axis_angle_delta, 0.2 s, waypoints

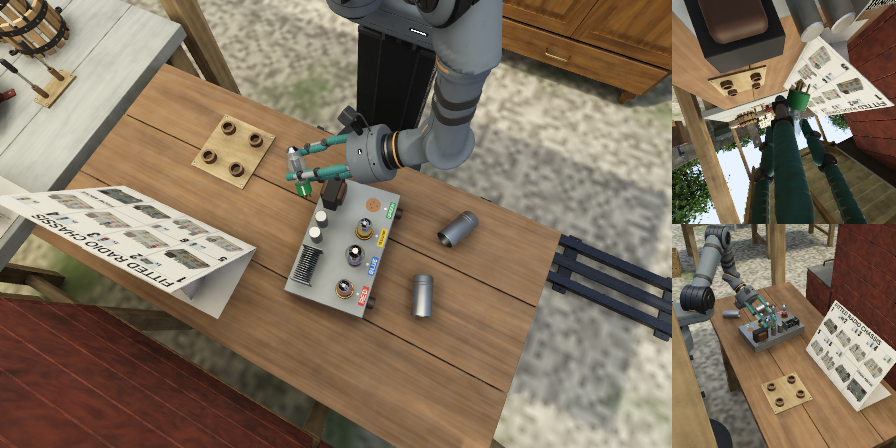R 508 6 192, 31 -81 -50, 81 49 -31, 51. Base. Camera 743 240 820, -24 -17 -95, -46 89 -4

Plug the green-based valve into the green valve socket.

position: -1.2 3.7 0.2; rotation: -0.59 0.18 0.79 16.5; gripper: 4.0
base: 0.0 0.0 0.0
